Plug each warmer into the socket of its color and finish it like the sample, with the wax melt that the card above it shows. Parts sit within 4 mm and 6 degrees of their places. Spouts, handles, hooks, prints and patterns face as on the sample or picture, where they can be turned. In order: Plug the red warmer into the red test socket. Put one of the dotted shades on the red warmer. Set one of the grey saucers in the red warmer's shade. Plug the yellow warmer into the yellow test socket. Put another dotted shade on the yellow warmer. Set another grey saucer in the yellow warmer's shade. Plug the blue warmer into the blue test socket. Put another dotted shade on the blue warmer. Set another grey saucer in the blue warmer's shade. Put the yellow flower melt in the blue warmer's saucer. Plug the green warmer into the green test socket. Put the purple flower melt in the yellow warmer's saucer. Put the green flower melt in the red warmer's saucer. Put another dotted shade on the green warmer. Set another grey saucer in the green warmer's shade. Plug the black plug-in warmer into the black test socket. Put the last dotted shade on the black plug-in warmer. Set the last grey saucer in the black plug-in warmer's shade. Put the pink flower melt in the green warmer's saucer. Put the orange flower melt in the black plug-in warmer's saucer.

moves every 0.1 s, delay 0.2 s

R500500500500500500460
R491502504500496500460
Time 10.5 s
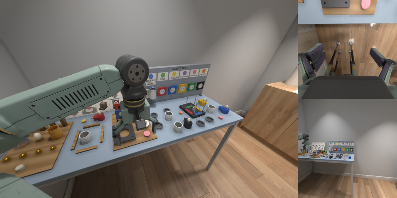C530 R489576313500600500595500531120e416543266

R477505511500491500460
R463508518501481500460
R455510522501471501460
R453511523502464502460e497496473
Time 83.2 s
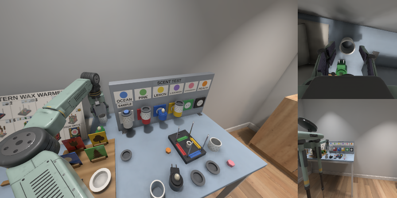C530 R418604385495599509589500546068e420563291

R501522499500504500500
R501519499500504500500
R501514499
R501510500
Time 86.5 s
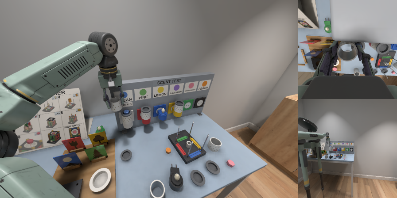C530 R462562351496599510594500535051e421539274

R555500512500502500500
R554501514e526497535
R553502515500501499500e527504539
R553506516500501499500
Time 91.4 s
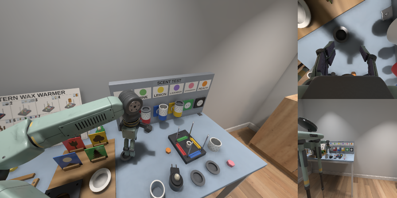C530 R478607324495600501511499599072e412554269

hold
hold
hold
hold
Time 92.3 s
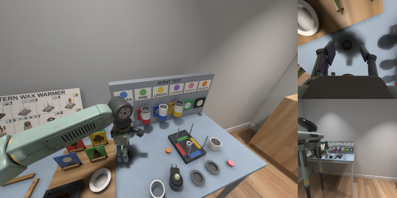C530 R472612321495600501504499600072e409558259

R500508500
hold
hold
hold
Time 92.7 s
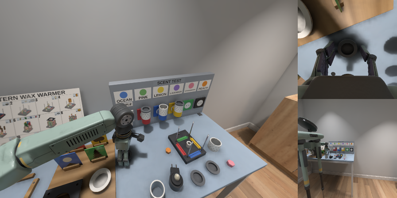C530 R472619321494600500504500600072e408560260

R500500499500500500480
hold
R500500500
hold
hold
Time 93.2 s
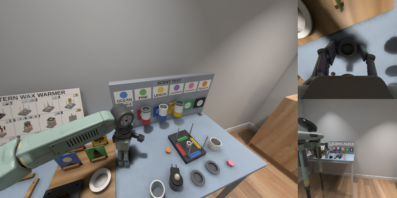C530 R472619321494600500504500600067e408561260

hold
R501494500
R502483501
R509471505500501500500
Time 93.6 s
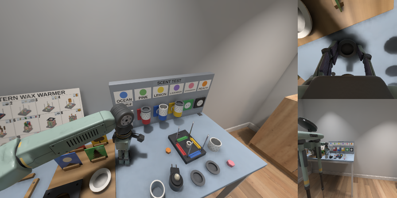C530 R472619321494600500504500600054e408560260

R519461510500503500500
R529458516500509500500
R535458519500517500500
R538463521500524500500
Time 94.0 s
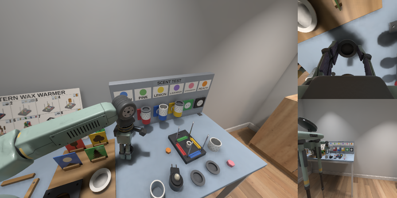C530 R475608323494600500506500600054e411555264

R537467522500526500500
R536469523500527500500
R535471523500527500500
R533473524500527500500
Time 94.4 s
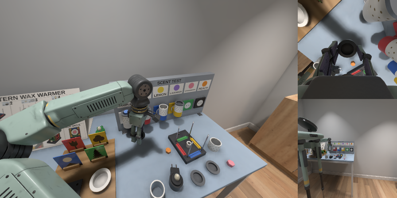C530 R488594330494600502531500595054e420548281

R532474526500527499500
R531475530501527499500
R529478533501526500500
R528481539501526500500
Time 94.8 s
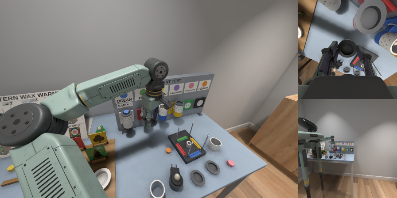C530 R504581341496600503568501573054e431545297

R527487545501525500500
R523493544500521500500
R517498536500514500500
R510501523501506500500
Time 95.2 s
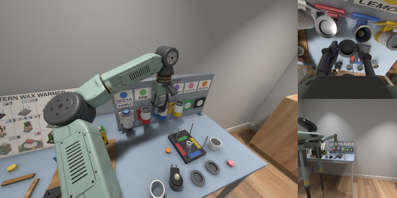C530 R516572357498600505590500543054e446545310

R504501511502502500500
hold
hold
hold
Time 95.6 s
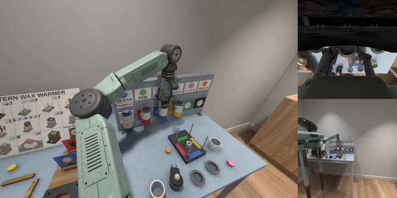C530 R521572368498600505595501531054e455545316

hold
R499506500
R499512501
R499514501
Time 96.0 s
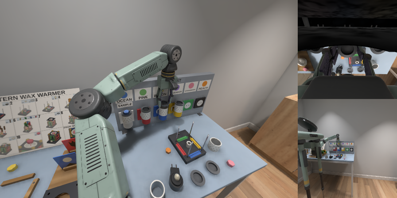C530 R521572368498600506595500531054e454545316

R500511500
R500506500
hold
hold
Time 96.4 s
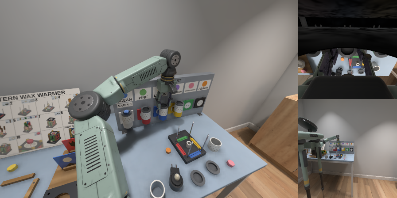C530 R521577368498600505595500531054e453548316

hold
R500500500499500500518
hold
hold
hold
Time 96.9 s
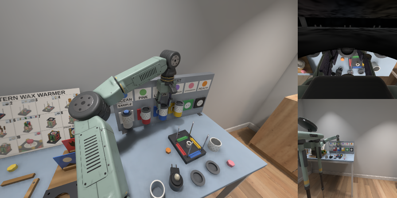C530 R521577368498600505595500531056e453548316

hold
hold
R499498499
R495490497500499500500
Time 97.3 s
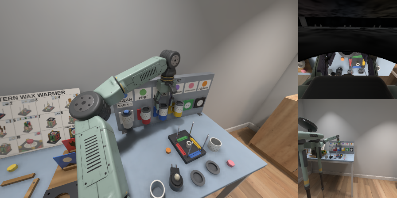C530 R521577368498600505595501531072e453548316

R489480494500498500500
R474476487500495499500
R460478480500493500500
R450484476500492500500
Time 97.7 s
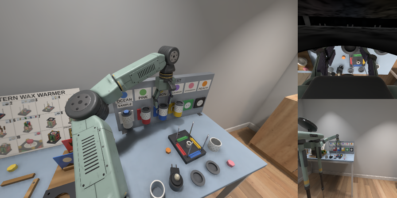C530 R518572366498600505594500533072e452546315

R448489475499492500500
R447495475499492500500e463500463
R446498476499491500500e465492454
R445499477499490500500e468493453
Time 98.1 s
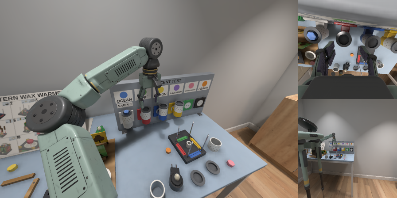C530 R500566358498600505591500542072e438545303

R446500478499490500500e471501458
R445503479499490500500e473507459
R445505480499490500500e478499454
R444508480499490500500e481499453
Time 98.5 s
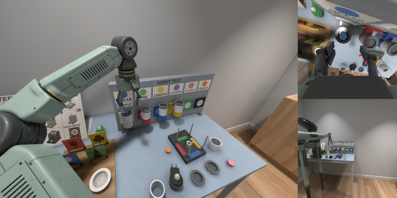C530 R475566347498600504583499555072e424543285

R444510481499490500500e483505458
R444514483499490500500e486506459
R445515484499489500500e491501459
R446515484499489500500e492504463
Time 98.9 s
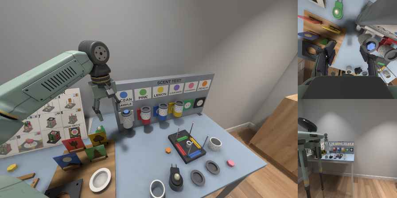C530 R452569339498600503574499567072e415545266

R447515485499490500500
R446517485499490500500
R445518484499489500500e496506472
R446518485500489500500e500499472
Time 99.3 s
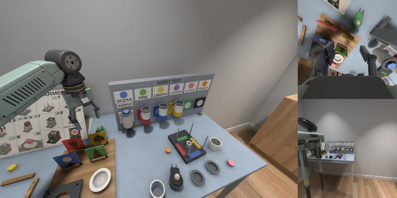C530 R432575333499600502565500576072e411548251

R447517486500490501500e500501477
R447518486500490501500e498508482
R447518485500490500500
R446520484500490500500
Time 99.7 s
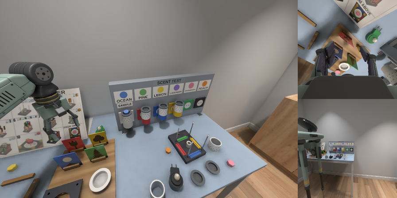C530 R409582327499600501552500585072e410550241

R446521484500490500500
R447522484500490500500
R448522484500491500500
R449523484500491501500
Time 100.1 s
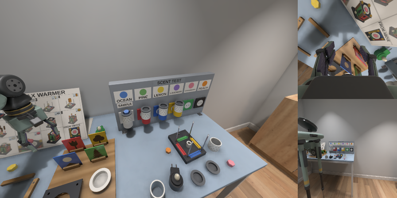C530 R385591319500600500538500592072e409555236

R449523484500491501500
R450523484500492501500
R451522485500493500500
R458519487500494500500
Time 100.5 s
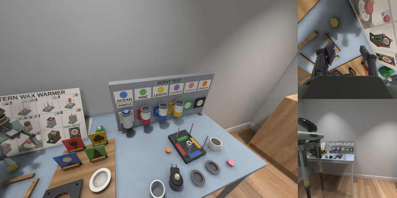C530 R363601312501600500526499597072e407561236

R468515490
R483508495500499502500
R494502500
hold
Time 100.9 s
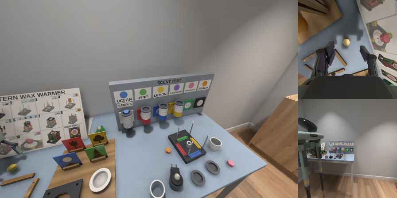C530 R347608307501600500519499598072e406565240

R500500501500500500500
hold
R501500500
hold
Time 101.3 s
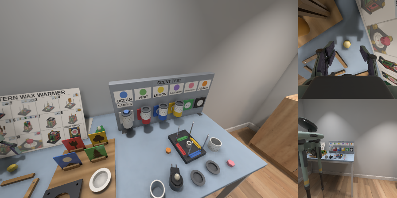C530 R347608307500600500519500598072e406565241

hold
R500500501500500500472
hold
R500500500
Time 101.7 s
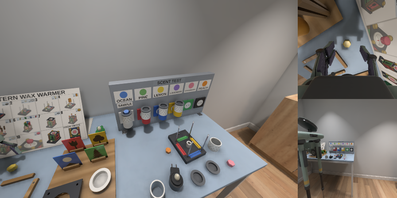C530 R347608307500600500519500598072e406565241

hold
hold
hold
R500502500
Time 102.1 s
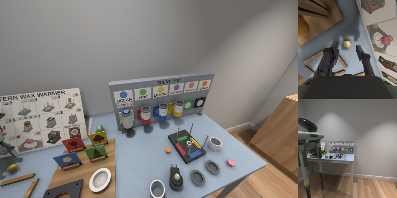C530 R347608307500600500519500598050e406565241

R500511500500502500500
R501521500500503500500
R501522500500503500500
R501515500
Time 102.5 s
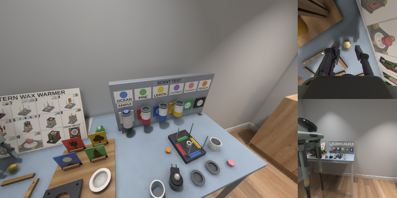C530 R347610307500600500520500598044e406566240

R500507499
hold
hold
hold
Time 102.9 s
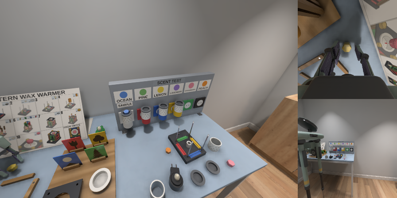C530 R347617307500600500523500597044e405569239

R500500500500500500481
hold
hold
hold
hold
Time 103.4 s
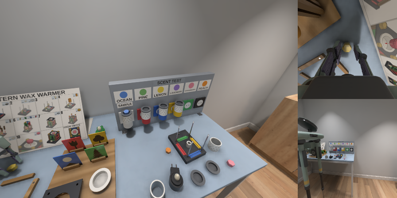C530 R347617307500600500523500597033e405569239

hold
R500498500
R502489501
R506477502
R519467504500501500500
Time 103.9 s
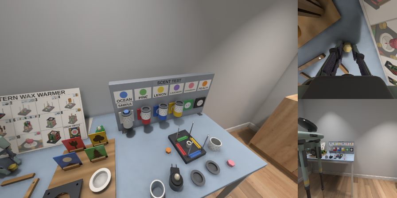C530 R347616307500600500523500597027e405569239

R531463507500502500500
R542465510499504500500
R546470512500506500500
R549474512500508500500
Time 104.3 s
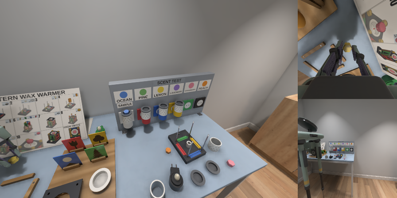C530 R354605308500600500524500597027e406563237

R550475512500508499500
R551476512500509499500
R550478513500509499500
R552478514500509499500
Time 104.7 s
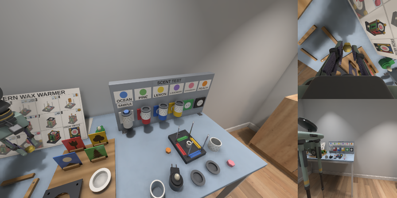C530 R374593313499600500533500594027e408557233

R552480514499509499500
R553482514500510499500
R554483515500510499500
R553484515500510499500
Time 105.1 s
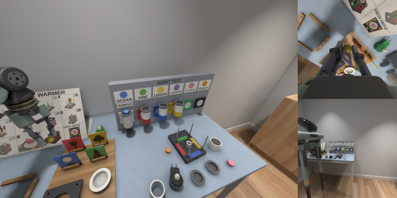C530 R398583319499600500547501588027e410552234

R553485515500510499500
R554486516500511499500e505486519
R552486516500511499500
R552486516500510499500
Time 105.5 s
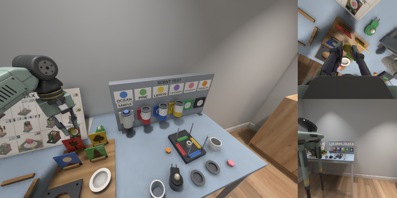C530 R420577326499600500559500581027e411547240

R553486516500510499500
R553486517500510499500
R552487517500510500500e513485531
R552487518500511500500e515484532
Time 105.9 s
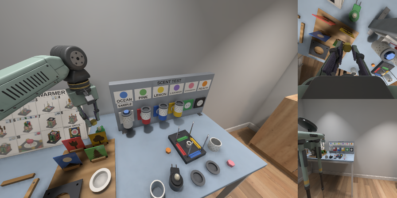C530 R441571332499600500570500571027e414541250

R553488519500511499500e517485534
R551489520500510499500e515495541
R551492521500509499500e515503547
R551495522500509499500
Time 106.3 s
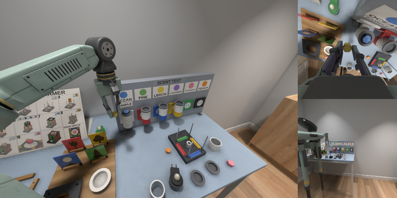C530 R463566340499600500580501560027e420535264

R551497523501510500500
R551499523501510500500e526501543
R552502524501509500500e528508547
R549505526500508499500
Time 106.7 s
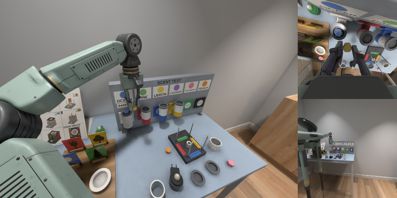C530 R485563349499600500588501548027e429534283

R551506527500508499500
R550507527501508500500
R548509526501508500500
R539508522501505500500
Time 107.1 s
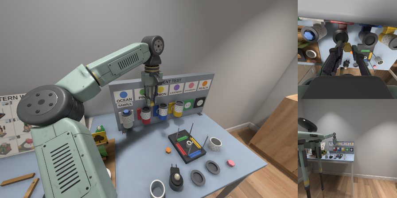C530 R506565360500600499593501537027e442536301

R529507517501503499500
R515503510
hold
hold
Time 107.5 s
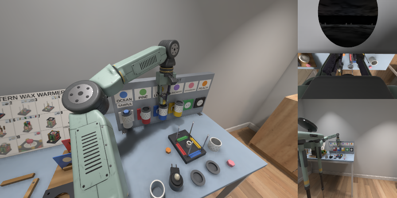C530 R521568368500600500595500530027e456537312

hold
hold
R500508499
R500516499500501500500
